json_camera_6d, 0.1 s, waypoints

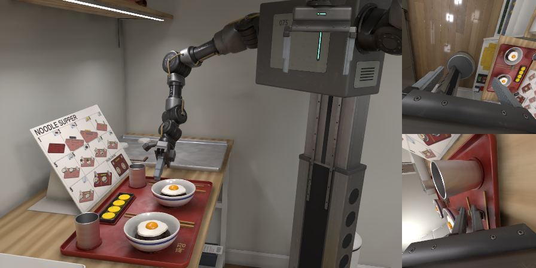R -161 154 1247, -17 79 -59, 3 61 79, 12. L 242 -141 721, -2 96 27, -97 -8 22, 110. Base. Camera 1324, 2 -96 -26
{"right": {"position": [-0.161, 0.154, 1.247], "rotation": [-0.984, -0.118, 0.133, 0.035, 0.607, 0.794], "gripper": 0.012}, "left": {"position": [0.242, -0.141, 0.721], "rotation": [-0.235, 0.254, -0.938, -0.972, -0.082, 0.221], "gripper": 0.110}, "base": [0.000, 0.000, 0.000]}

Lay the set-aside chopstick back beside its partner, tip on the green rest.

{"right": {"position": [-0.156, 0.147, 1.247], "rotation": [-0.985, -0.109, 0.136, 0.067, 0.485, 0.872], "gripper": 0.012}, "left": {"position": [0.243, -0.141, 0.720], "rotation": [-0.235, 0.249, -0.940, -0.972, -0.082, 0.221], "gripper": 0.110}, "base": [0.000, 0.000, 0.000]}
